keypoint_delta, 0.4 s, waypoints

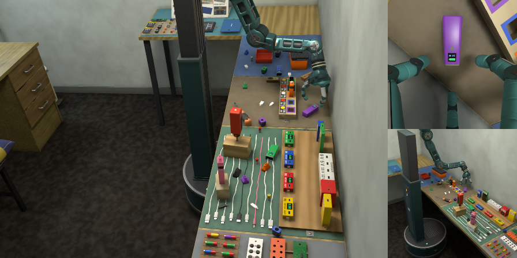R 465 1088 1565, 0 100 0, -16 0 99, 81, tips 0 -49 152, 42 25 152, -42 24 153. Base. Camera 1148, -6 61 79, 99 10 0

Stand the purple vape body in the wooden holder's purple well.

R500527501496499530508500468t500518500i486492500m515492500 B500500500
